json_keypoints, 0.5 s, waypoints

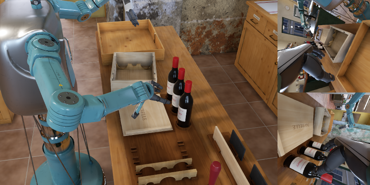R 477 -308 192, 81 5 -58, -6 100 0, 74, tips 15 3 125, 21 91 125, 4 91 126. L 543 324 245, 45 -14 -88, 28 96 0, 74, tips 15 -3 125, 21 -91 125, 4 -92 125. Base. Camera 118 -1172 924, 23 76 -61, 96 -28 0
{"right": {"points": [380.0, -313.9, 261.9, 480.1, -354.8, 192.0, 474.2, -261.4, 191.6], "thumb": [14.8, 2.6, 124.6], "index": [21.1, 91.2, 125.5], "middle": [3.7, 91.1, 125.5]}, "left": {"points": [488.6, 340.6, 350.9, 556.4, 369.2, 245.1, 529.7, 279.4, 245.2], "thumb": [15.5, -2.7, 124.7], "index": [21.2, -91.3, 125.1], "middle": [4.1, -91.6, 125.3]}, "base": [0.0, 0.0, 0.000]}

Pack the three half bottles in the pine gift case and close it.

{"right": {"points": [413.6, -339.1, 212.3, 518.1, -376.3, 146.8, 509.3, -283.2, 146.7], "thumb": [14.8, 2.7, 124.6], "index": [21.0, 91.4, 125.5], "middle": [3.8, 91.3, 125.5]}, "left": {"points": [488.9, 340.5, 350.8, 556.6, 369.4, 245.0, 529.9, 279.3, 245.1], "thumb": [15.6, -2.5, 124.7], "index": [21.1, -90.9, 125.2], "middle": [4.1, -91.8, 125.3]}}
